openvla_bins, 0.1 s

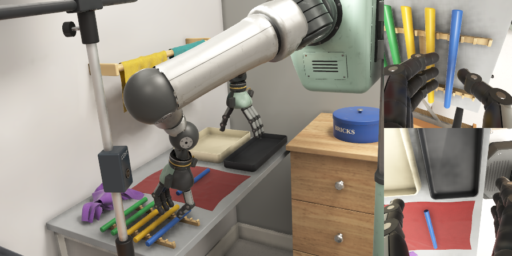R 177 5 1547, 9 95 31, 83 10 -55, 126, tips 0 -75 145, 23 74 147, 0 74 147, -23 74 147. L -53 226 1177, -14 88 45, 83 35 -44, 26, tips 0 23 145, 23 -21 146, 0 -21 146, -23 -21 146. Base. Camera 1393, -9 -95 -31

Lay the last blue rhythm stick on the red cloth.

128 128 128 128 128 128 255 128 128 128 128 128 128 128 128 128 128 128 128 126 135 127 128 128 128 53 128 128 128 128 128 128 128 128 128 128 128 128 128 128 128
